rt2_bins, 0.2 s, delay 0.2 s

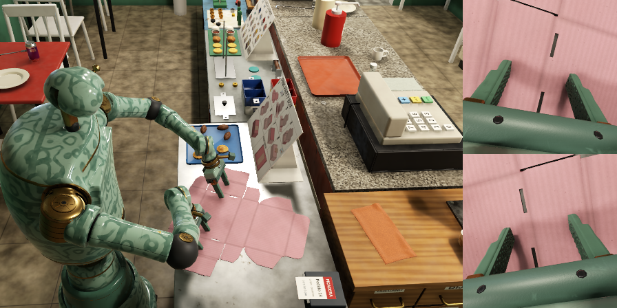R 421 -39 841, 39 -7 -92, -36 -93 -8, 70. L 514 196 841, 36 -22 -91, -36 -93 8, 70. Base. Camera 393 -972 2045, 9 75 -66, 99 -10 3

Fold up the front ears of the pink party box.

0 135 114 128 127 127 143 93 121 118 128 128 128 142 93 128 128 128
